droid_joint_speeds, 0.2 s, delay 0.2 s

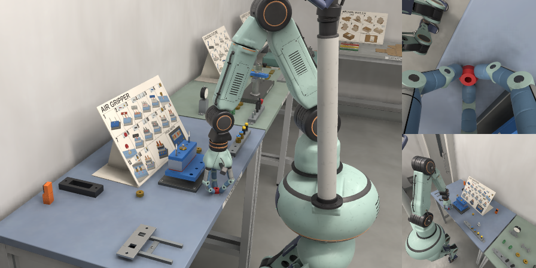R joints -28 16 140 -13 18 40, 253 145 17, 0 0 -100, 100 0 0, 18, tips 0 -18 146, 14 8 146, -15 9 146. Torso joints 272. Base. Camera -96 1337 768, 30 -86 -41, -94 -34 3

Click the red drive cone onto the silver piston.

[0.14, -0.30, -0.20, 0.26, 0.50, -0.41, 0.99, 0.000, -0.017, 0.006, 0.016, 0.016, 0.008, -0.012, 0.009, 0.008, 0.000, 0.000, 0.000, 0.00]
